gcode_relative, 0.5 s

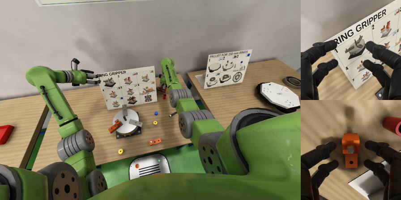R 670 -256 48, 0 0 -100, -77 64 0, 45, tips 18 -30 147, 18 31 146, -18 31 146, -18 -30 146. L 638 227 301, 61 -46 -65, -61 -79 0, 45, tips 18 31 147, 18 -31 147, -18 -31 147, -18 31 147. Base. Camera 105 -14 743, 55 -12 -83, -21 -98 0

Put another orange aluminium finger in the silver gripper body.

T1 G91 G1 X-0.4 Y0.1 Z-30.5 A0.0 B0.0 C0.0 S21.4
T1 M100 (thumb) 0.0 14.9 -3.0
T1 M100 (index) 0.0 -16.9 -3.4
T1 M100 (middle) 0.0 -17.0 -3.5
T1 M100 (ring) 0.0 17.0 -3.4
T2 G91 G1 X0.0 Y0.0 Z0.0 A0.0 B0.0 C0.0 S45.6
